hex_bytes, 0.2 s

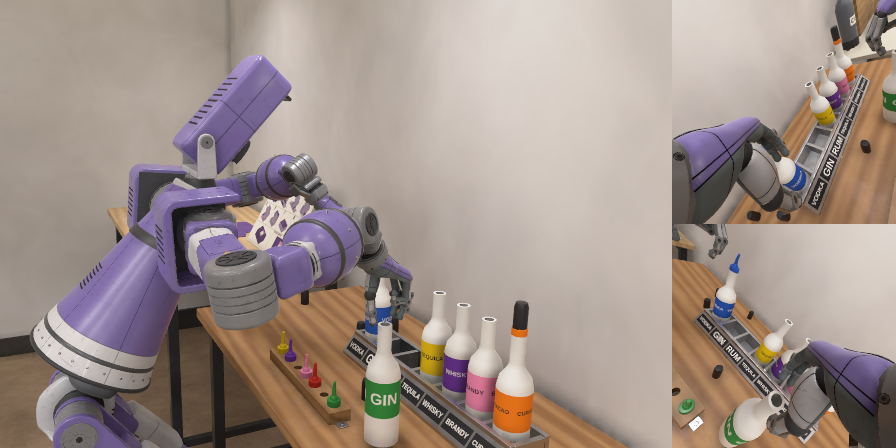R 104 434 1138, 0 100 0, 75 0 66, 50, tips 15 15 124, 24 79 125, 6 80 125, -10 40 66. L 15 401 1499, 0 100 0, -99 0 11, 52, tips 15 -13 125, 23 -80 125, 7 -80 126, -10 -40 66. Base. Camera 703, 0 22 98, 100 -2 0

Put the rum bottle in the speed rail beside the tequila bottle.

7FE80F92D80080080090880180C8018007DF8008007DF800800800800800800800800800800742800800800800800800800800800800800800800800800
